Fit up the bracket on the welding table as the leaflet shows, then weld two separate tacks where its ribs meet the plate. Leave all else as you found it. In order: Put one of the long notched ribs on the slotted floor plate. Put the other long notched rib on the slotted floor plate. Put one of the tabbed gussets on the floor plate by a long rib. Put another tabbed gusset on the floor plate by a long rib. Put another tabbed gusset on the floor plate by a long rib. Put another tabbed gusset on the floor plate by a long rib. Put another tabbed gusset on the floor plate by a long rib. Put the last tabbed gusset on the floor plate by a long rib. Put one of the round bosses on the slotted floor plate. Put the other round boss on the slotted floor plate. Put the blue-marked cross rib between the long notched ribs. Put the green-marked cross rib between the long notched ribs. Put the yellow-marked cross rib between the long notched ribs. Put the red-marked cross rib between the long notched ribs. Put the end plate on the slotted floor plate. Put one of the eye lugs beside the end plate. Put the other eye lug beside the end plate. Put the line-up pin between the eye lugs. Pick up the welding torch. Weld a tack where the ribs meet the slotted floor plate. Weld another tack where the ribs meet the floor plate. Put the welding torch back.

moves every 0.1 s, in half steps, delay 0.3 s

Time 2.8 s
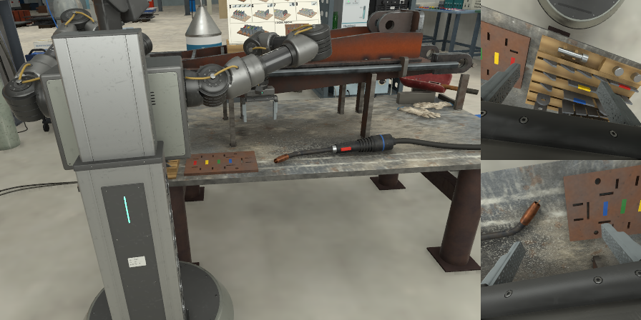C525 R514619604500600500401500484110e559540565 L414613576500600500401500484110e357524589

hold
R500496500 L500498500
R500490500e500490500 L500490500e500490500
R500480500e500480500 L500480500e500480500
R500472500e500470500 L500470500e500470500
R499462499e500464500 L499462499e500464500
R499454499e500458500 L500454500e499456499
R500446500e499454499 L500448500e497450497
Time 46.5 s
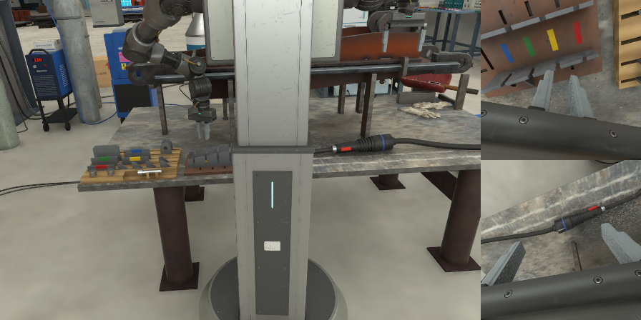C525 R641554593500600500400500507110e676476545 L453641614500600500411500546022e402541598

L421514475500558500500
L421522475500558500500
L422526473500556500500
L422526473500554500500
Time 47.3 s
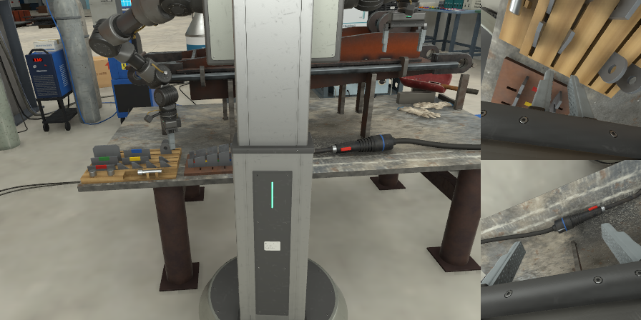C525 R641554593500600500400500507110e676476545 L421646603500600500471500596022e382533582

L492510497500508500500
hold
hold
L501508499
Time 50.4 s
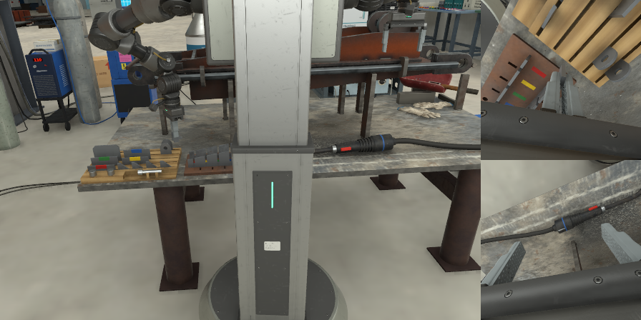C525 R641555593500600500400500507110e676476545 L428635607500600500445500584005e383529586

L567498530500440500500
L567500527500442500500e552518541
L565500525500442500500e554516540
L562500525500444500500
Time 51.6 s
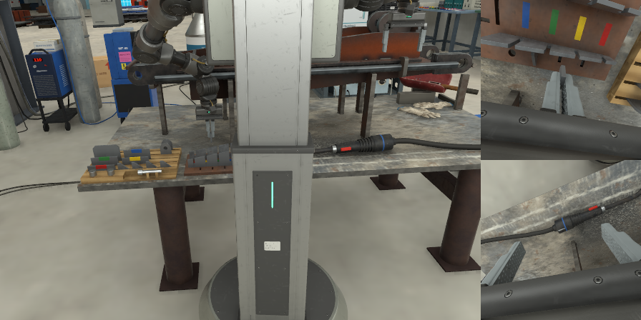C525 R641555593500600500400500507110e676476545 L462644621500600499400500494005e411545603

L499516496
L500504500
hold
hold
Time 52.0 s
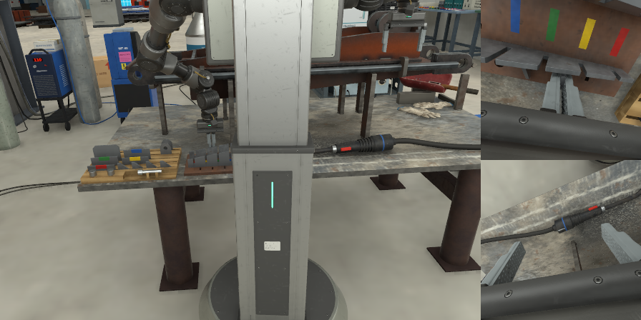C525 R641555593500600500400500507110e676476545 L462656620501600500400500494005e415551601

L500500500499500501500
L501502499
L503506500499498501500
L501508499
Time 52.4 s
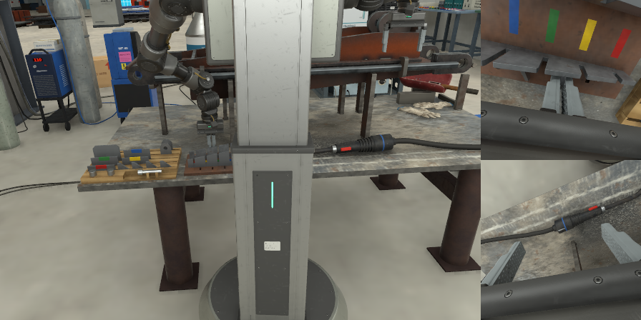C525 R641555593500600500400500507110e676476545 L462657620501600500400501494005e415552601

L500510500
L500510500
L500512500
L500510500
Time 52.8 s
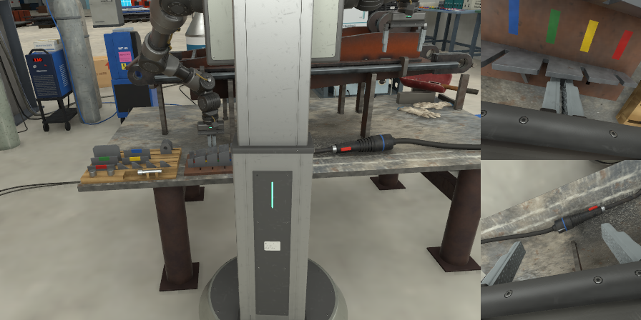C525 R641555593500600500400500507110e676476545 L462658620500600499400500493005e416552601

L499508499
hold
hold
L500502500500500500517
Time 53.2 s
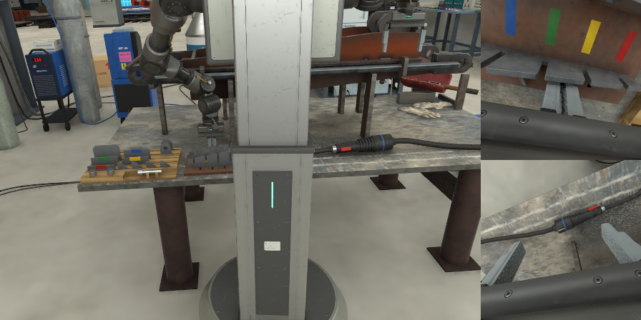C525 R641555593500600500400500507110e676476545 L463661620500600499400500493005e417554601

hold
hold
hold
hold
hold
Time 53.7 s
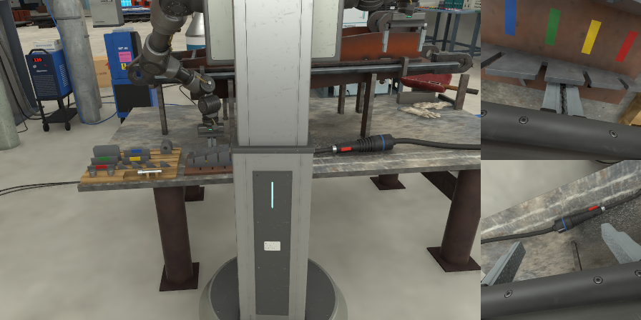C525 R641555593500600500400500507110e676476545 L463661620500600500400500493006e417554600

L500490500
L500472500
L500448500
L500424500
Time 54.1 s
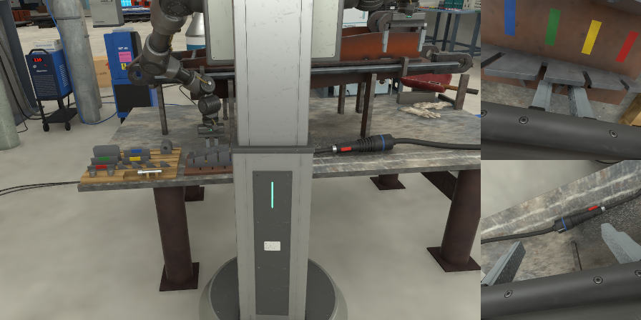C525 R641555593500600500400500507110e676476545 L463661620500600500400500493022e417554600

L494422497500504500500e473456516
L487442493500512500500
L475470483499524501500
L459488473499540501500
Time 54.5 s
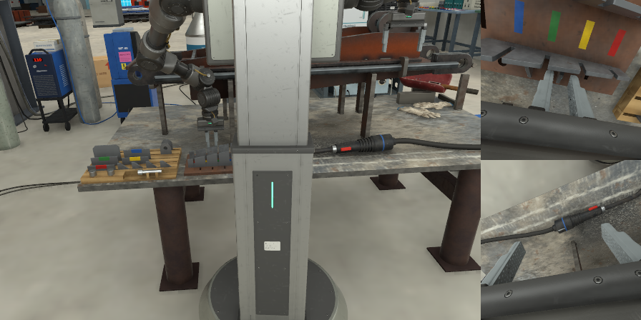C525 R641555593500600500400500507110e676476545 L463651620500600500400500493022e413549601

L446498463499552499500
L439500459499558499500
L436500456500558500500
L436500459500560500500
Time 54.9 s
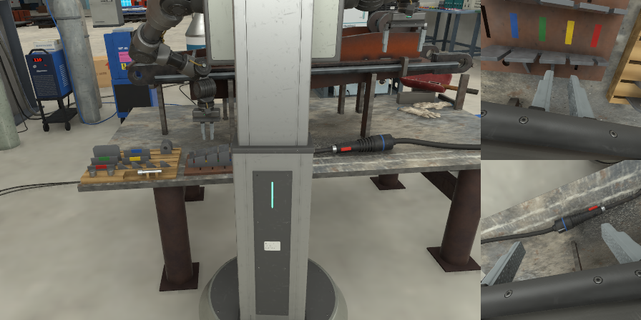C525 R641555593500600500400500507110e676476545 L458643617499600500400499509022e407543601

L436500459500560500500
L436500459500560500500e450472465
L435502458500562500500
L439502459499560499500
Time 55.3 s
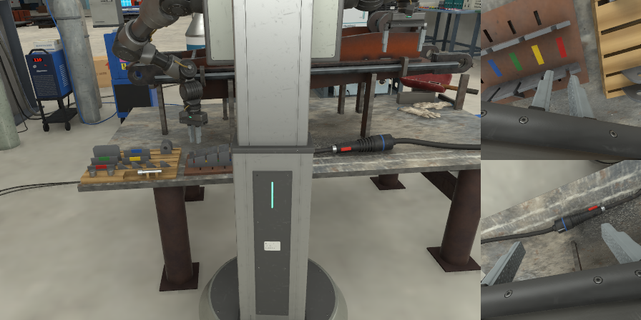C525 R641554593500600500400500507110e676476545 L445643609500600500413500549022e395539594

L438510458499560499500
L435518458500562500500
L439524462500558500500
L445526465500554500500
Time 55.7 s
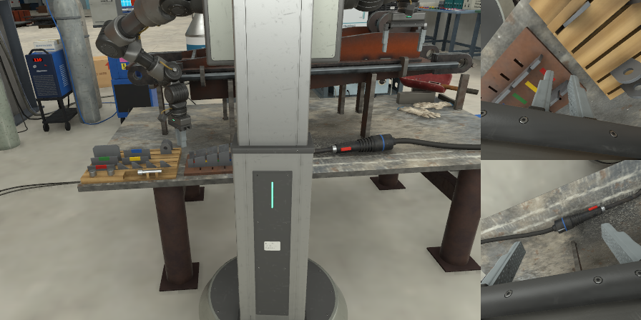C525 R641554593500600500400500507110e676476545 L432643600500600500442500581022e385534586

L456524470500542500500
L469522480501530499500
L482516490501516499500
L494508497500506500500
